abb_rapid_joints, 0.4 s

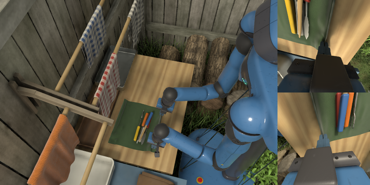R joints -32 2 111 -5 -105 -60, 419 -28 38, 16 0 -99, 99 0 16, 2. L joints -6 -7 121 -1 -105 -84, 415 183 38, 16 0 -99, -99 0 -16, 2. Torso joints 662. Base. Camera 289 687 1423, 19 -50 -85, -96 -28 -5
T_ROB_R: MoveAbsJ [-31.8,2.1,111.4,-5.2,-105.5,-60.0], vmax, fine, tool0;
T_ROB_R: g_MoveTo 2.4;
T_ROB_L: MoveAbsJ [-5.9,-6.5,120.7,-0.7,-104.8,-84.4], vmax, fine, tool0;
T_ROB_L: g_MoveTo 2.1;
Set_torso [662.3];
Set_base [0.0,0.0,0.0];

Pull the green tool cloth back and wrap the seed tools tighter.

T_ROB_R: MoveAbsJ [-30.4,5.9,111.4,-6.1,-107.8,-61.5], vmax, fine, tool0;
T_ROB_R: g_MoveTo 4.3;
T_ROB_L: MoveAbsJ [-5.9,-1.5,120.7,-1.5,-108.4,-84.3], vmax, fine, tool0;
T_ROB_L: g_MoveTo 4.0;
Set_base [0.0,0.1,0.0];
